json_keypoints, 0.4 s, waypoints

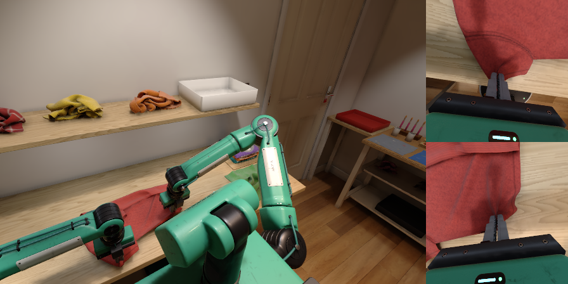R 481 -82 45, 25 0 -97, 3 -100 1, 4. L 388 159 31, 7 -1 -100, -5 -100 0, 3. Base. Camera -118 170 757, 70 -51 -51, -56 -83 7
{"right": {"points": [450.8, -81.9, 161.2, 480.2, -69.6, 44.9, 480.8, -93.9, 45.0]}, "left": {"points": [379.5, 160.1, 150.8, 387.0, 147.8, 31.2, 388.3, 170.9, 31.1]}, "base": [0.0, 0.0, 0.000]}

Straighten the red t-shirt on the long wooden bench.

{"right": {"points": [440.8, -80.4, 163.2, 464.8, -68.2, 45.5, 465.1, -93.9, 45.7]}, "left": {"points": [377.7, 162.9, 151.3, 380.5, 149.8, 31.4, 382.3, 175.1, 31.3]}, "base": [0.0, 0.2, 0.000]}
